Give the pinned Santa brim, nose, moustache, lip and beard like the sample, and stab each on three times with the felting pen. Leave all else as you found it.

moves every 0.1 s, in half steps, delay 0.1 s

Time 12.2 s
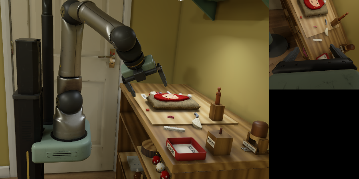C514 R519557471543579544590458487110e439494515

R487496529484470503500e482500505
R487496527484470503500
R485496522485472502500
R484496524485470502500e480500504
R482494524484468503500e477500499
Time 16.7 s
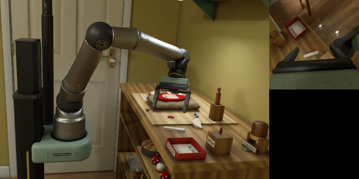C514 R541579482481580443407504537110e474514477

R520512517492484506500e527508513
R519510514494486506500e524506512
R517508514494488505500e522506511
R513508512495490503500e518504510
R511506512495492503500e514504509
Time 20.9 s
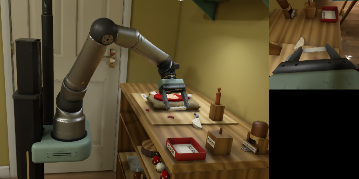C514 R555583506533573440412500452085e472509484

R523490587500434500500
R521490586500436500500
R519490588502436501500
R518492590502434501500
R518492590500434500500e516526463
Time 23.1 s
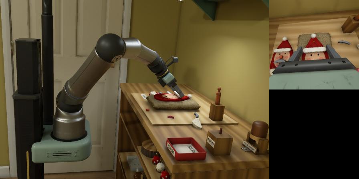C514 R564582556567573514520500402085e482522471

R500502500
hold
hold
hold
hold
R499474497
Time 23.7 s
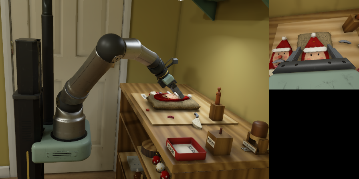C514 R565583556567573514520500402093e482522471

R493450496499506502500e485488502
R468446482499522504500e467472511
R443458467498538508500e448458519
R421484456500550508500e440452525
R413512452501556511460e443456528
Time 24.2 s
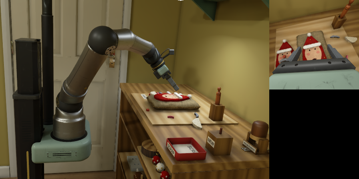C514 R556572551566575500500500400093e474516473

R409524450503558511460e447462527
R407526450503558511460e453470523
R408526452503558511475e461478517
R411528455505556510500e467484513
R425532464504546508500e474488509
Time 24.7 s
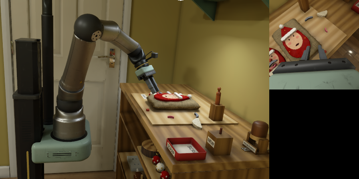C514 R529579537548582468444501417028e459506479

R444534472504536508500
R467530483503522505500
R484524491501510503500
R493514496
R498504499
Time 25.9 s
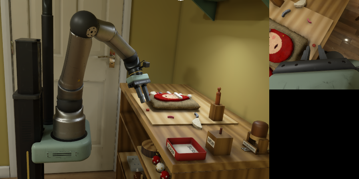C514 R523590530539584462430500429028e457505481

R514532490e510500509
R506526495e507498511
R503516499e506498508
R500508500e503500505
Re501500503
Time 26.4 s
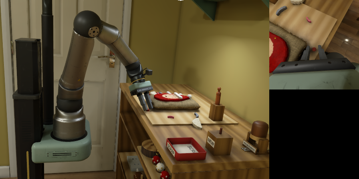C514 R525596528539584462430500429028e459504484

hold
R500500500500500500483
hold
hold
hold
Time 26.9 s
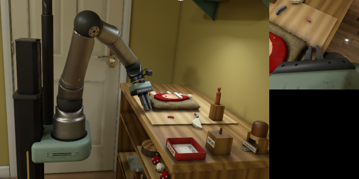C514 R525597528539584462430500428014e459504484

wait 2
R502474501
R507446504500498500500e488508477
R520430517500488500500e497512476
R538428531500478500500e507510485
R550444541500472500500e521506500
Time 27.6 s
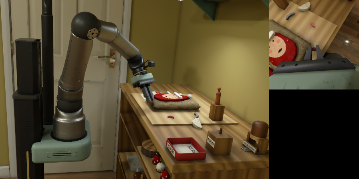C514 R528585531541584465435500424014e458505480

R558468548498466499500e532504510
R563486553498464499500e540506513
R562494551500466500500e543510511
R560498550503466499500e544514506
R556498549501466498500e545518504
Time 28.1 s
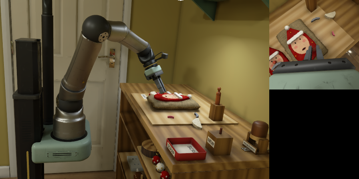C514 R544578544550584479461499408014e467507482

R548498542500470500500
R540498533500476500500
R528500524501484498500
R518500516501490498500
hold
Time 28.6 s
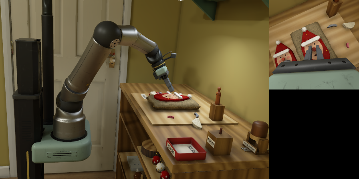C514 R556578554554584491484499401014e478512483

R502500501
hold
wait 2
R502512501500498500500
R506524500
R504526499
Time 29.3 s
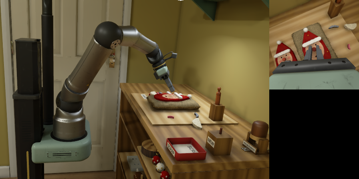C514 R556580554554584491485500401014e479513483

R500520500
R500514500
R500508500502500501508
hold
R500500500
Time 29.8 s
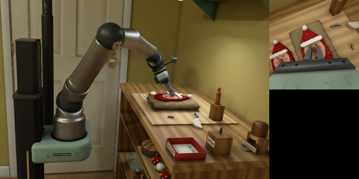C514 R557584554554584492485500401022e480513483

hold
hold
hold
R501474498e497500497
R504450493e490498493
R517448467500498500500e484504476
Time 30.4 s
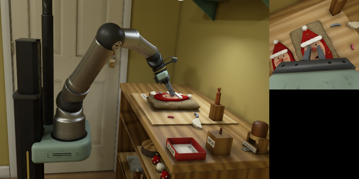C514 R557581554554584492485500401022e479513483

R531462441e485514460
R540490420500496500500e491524449
R543516415498494499540e495530444
R543530415500494500540e498534447
R540532418500496500540e497536451
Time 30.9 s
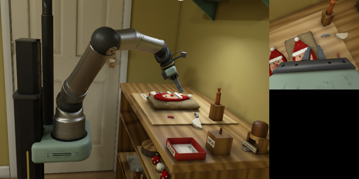C514 R566576535554584494489500401048e476520469

R534534433500496500515
R526534450
R515530471
R506524487
R501514496
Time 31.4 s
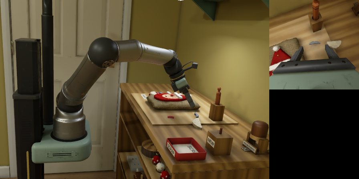C514 R573585521554584495491500400077e477526462

hold
hold
R500500500
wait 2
R513512500
R527526500
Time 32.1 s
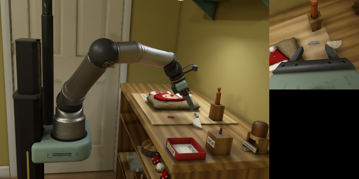C514 R574586521554584495491500400077e477526462

R532534499
R528532498
R519530500
R508526500
R502516501
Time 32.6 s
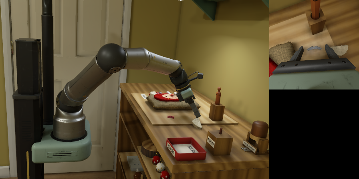C514 R581595521554584495491500400077e484530463

R501508498
hold
hold
R500500500501498498476
hold
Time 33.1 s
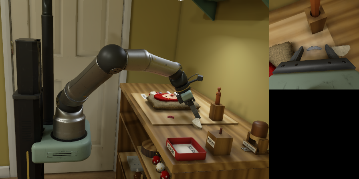C514 R581597521554584496492500400066e484530463

R500500500500500500500
hold
hold
hold
R499474502e496496499
R496448505e489488503
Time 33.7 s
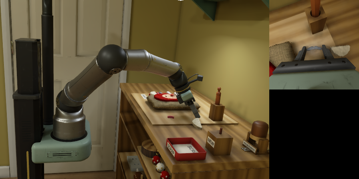C514 R581596521554584495492500400056e484530463

R484430516500496500500e481478507
R471424531500492500500e476474509
R454436546500488500500e476474509
R443456560500484500500e478478510
R437474568500482500500e482482509
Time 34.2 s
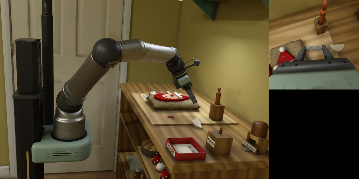C514 R573578529555584499499500400056e477524465

R434484571500482500500e486484510
R434488571500482500500e491486510
R437490568499484502500e494488511
R447498557499486502500e499492510
R458510546500488500500
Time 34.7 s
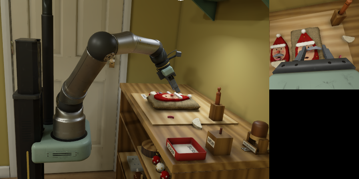C514 R555574548554584508515500401056e475520468

R475516528502492501500
R487518515
R496512505
hold
hold
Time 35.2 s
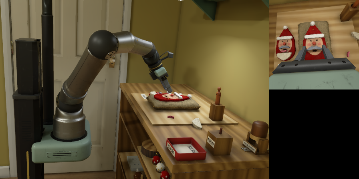C514 R550578553553584511519500402056e475519468

R501500498
hold
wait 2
R502512501
R504524501
R504526501
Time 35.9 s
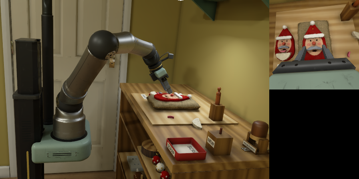C514 R551580553553584511519500402056e476520469

R502522501
R500514500
R500508500498500499508
hold
R500500500500500500500
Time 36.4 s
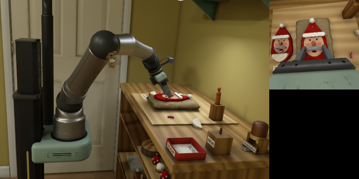C514 R551584553554584510519499402064e476519469

hold
hold
hold
R500474500500502500500e499500497
R501450496500506500500e489494501
R502446482501526498500e474474517
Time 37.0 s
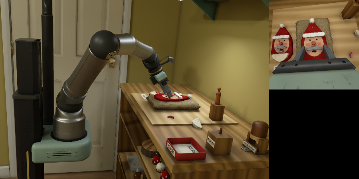C514 R551581553554584510519500402064e476520469

R504456466499546496500e463456537
R503480457499558496500e463450551
R504506455499564496485e471452560
R502518454497564495500e479458567
R500518454497564495500e487464569
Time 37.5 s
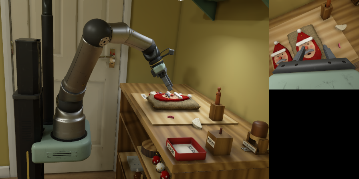C514 R552574543555582483470500404049e467507483

R499518451497564495500e497472568
R500518454497564495500e510482562
R497518455495564496500e524494551
R495518456495562496500e537504537
R495518456495562496500
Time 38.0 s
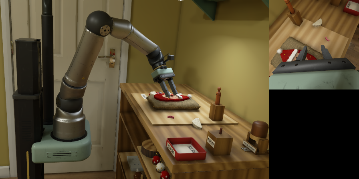C514 R551579530538579451421500439049e471504498

R495518456496564499500
R494520460496564499500
R493518462494560498500
R495514469494550500500
R495512475496542501500
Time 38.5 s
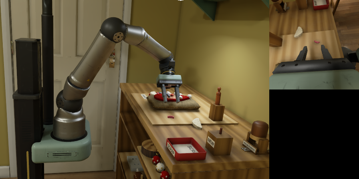C514 R550584519505576435400500492049e485510500

R495510482497530501500
R497506489500518500500
R500502494500508500500
hold
hold
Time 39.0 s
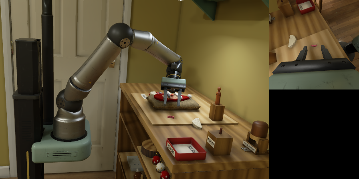C514 R549586515491575434401500513049e488513499

R500500500500500500500
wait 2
R497512489500502500500
R497526476500504500500
R498532468500504500500e499502489
R496532472
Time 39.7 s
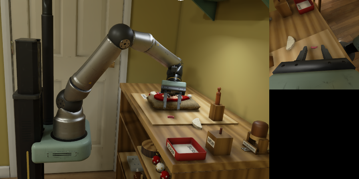C514 R549590512490575434401500515049e489513498

R497530482500502500500
R499528491
R500518500
R500508500
R500502500
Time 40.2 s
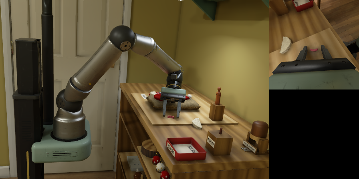C514 R548596509489575434401500516049e490515496

hold
R500500500500500500476
R500500500
hold
hold
hold
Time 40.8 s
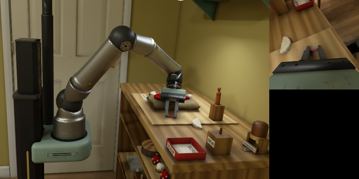C514 R548596509489575434401500516028e490515496

hold
R499474502500496500500
R500452508500486500500
R501452523501466498500
R503466537500446500500e447464517
R503472545498438499500
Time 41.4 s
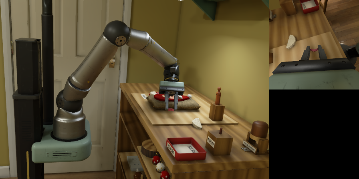C514 R548587513505575434400500492028e482509498

R502478547500436500500
R502482547500436500500
R501482549500438500500
R501482551500438500500
R501482551502436501500
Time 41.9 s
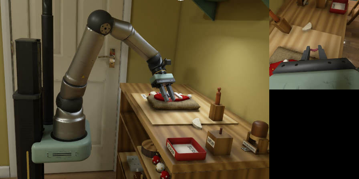C514 R549582525539574446419500441028e468502500

R498482552502436501500
R498482552500436500500
R498480552500436500500e494524419
R498480554502436501500e508536408
R496482553502438501500e514542414
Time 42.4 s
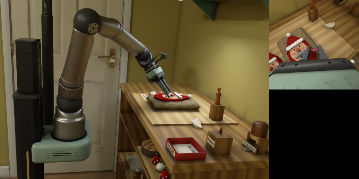C514 R548577540563575478468499405028e458502488

R493486550500442500500e518544424
R495494542501448498500e521540440
R495504536502458501500e521534454
R497514524502472501500e517524474
R498520512500486500500e512514487
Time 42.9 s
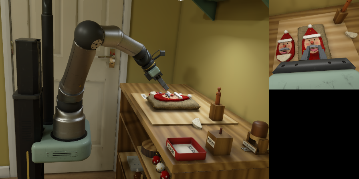C514 R547576552566575511517500401028e463514469

R498514506500494500500
hold
hold
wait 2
R502510501500506500500
R504520499500512500500
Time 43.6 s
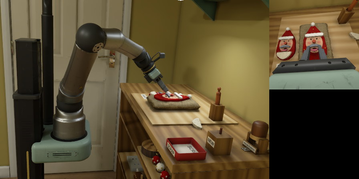C514 R547578552565575513519500402028e464514469

R504524501500510500500
R503522499
R501516498
R500510500500500500508
hold
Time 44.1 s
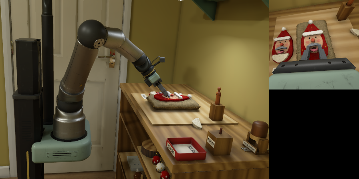C514 R547583552566574509513500401029e465512473

hold
hold
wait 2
R501474498
R502450492e491508482
R512448468502504501500e487518467
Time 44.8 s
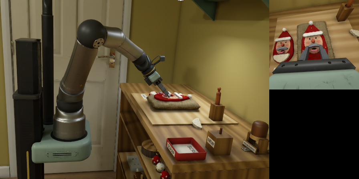C514 R547579552566574509513500401036e464512473

R527460441504506501500e485526455
R533486420504506501500e484530451
R538512413504508501540e486532452
R539526410504508501540e487534454
R539528410504508501540e487536456
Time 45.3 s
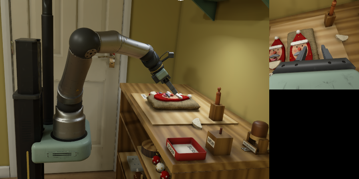C514 R555575534566575508507503400066e461519461

R539526410504508501520e488536458
R538526411504508501500e489536461
R538526413504506501500e492536464
R535526417504506499500e493534468
R529522427504506499500e496530474
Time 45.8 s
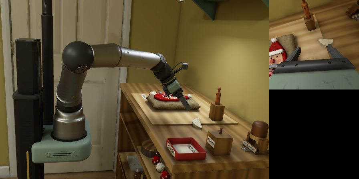C514 R567583507565575506500508400096e458531448

R524516443504506501500e498524480
R517512459e500518487
R510508474500504500500e500510494
R506504487
hold
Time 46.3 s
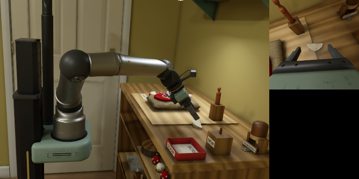C514 R571586497565576505496510401096e457535445

R500500500
hold
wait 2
R512512502
R526526504
R532532504
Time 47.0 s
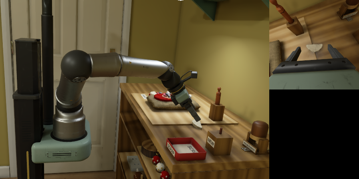C514 R574589497565576505496510401096e460536445

R529532503
R516530501
R506526500
R502516501
R502508501
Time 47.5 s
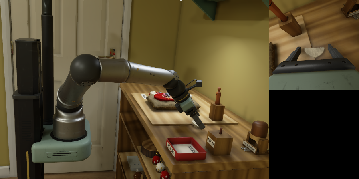C514 R578596498565576505496510401096e465538445

hold
hold
R498500499500500500476
hold
R500500500
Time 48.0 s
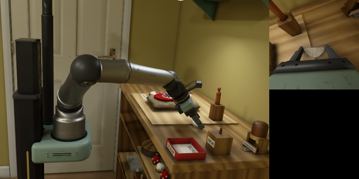C514 R578597498565576505496510401075e465538445

hold
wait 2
R496474505
R491450514500498500500e490486505
R473448540498494499500e486476510
R456460566496492499500e484466518
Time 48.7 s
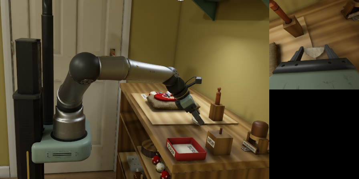C514 R577591499565576506497510401075e464536446

R446468584495490496500e484462524
R445474583496490499500e488464526
R444474583496490499500e490466526
R444474585496490499500e494468527
R444474585497490497500e495470528
